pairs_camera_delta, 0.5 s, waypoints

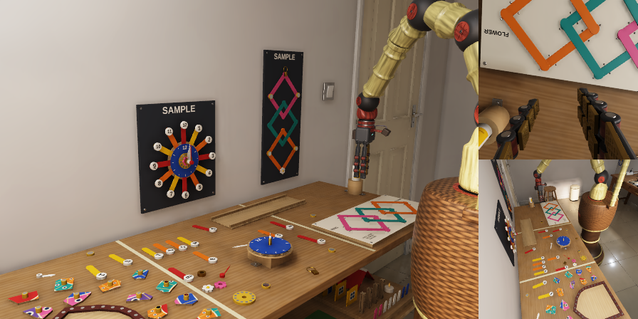R 490 47 1634, -1 98 21, -57 17 -80, 54. Base. Camera 527, 1 -98 -21

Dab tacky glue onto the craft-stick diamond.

position x=+29 y=-58 z=+165 rotation rx=+0.2 ry=+11.2 rz=+2.4 | base forward=+0 left=+0 turn_left=+0.0
